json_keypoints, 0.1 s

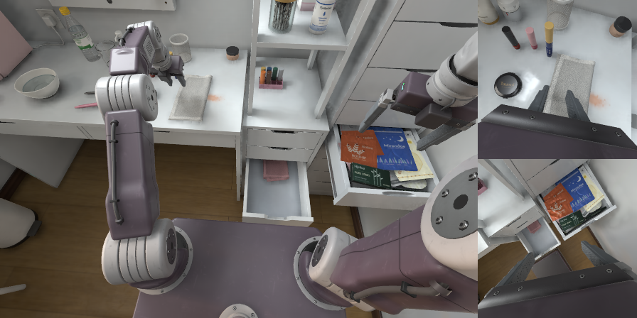R 324 -310 1004, 17 -6 -98, -34 -94 0, 110. L 671 292 831, 44 0 -90, 0 -100 -1, 40. Camera 10 5 1375, 52 4 -85, 7 -100 0
{"right": {"points": [303.8, -303.3, 1122.5, 345.9, -249.1, 1004.6, 301.5, -371.2, 1004.2]}, "left": {"points": [618.2, 291.2, 938.7, 670.6, 261.5, 830.6, 670.6, 322.0, 830.9]}}

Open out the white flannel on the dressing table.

{"right": {"points": [303.8, -303.5, 1122.4, 346.0, -249.2, 1004.6, 301.6, -371.3, 1004.1]}, "left": {"points": [618.9, 292.3, 923.8, 671.3, 262.6, 815.6, 671.4, 323.1, 816.0]}}
